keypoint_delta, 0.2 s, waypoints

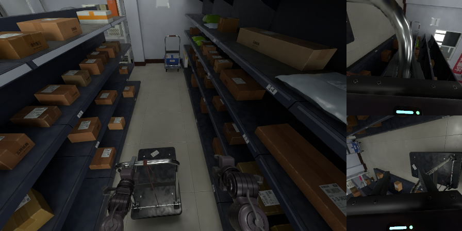R 189 544 313, 0 71 70, 0 70 -71, 60. L -193 619 378, 1 20 98, -1 -98 20, 23. Base. Head 0 40. Camera 1416, 0 65 76, 100 0 0

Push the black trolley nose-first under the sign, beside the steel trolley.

R500500500500500500500500500 L499501500501522495501477504 B509500500
